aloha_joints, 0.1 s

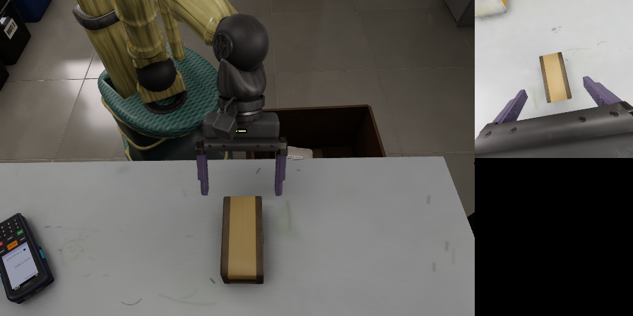R joints 22 13 19 87 149 -59 51, 573 -142 923, 36 -40 -84, -70 -71 4, 110. Torso joints 346. Camera 765 -298 1395, -42 34 -84, 69 72 -6
[0.386, 0.234, 0.334, 1.519, 2.599, -1.030, 0.892, 1.00, 0.346]

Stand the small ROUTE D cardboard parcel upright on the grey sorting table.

[0.385, 0.230, 0.336, 1.508, 2.603, -1.045, 0.886, 1.00, 0.346]
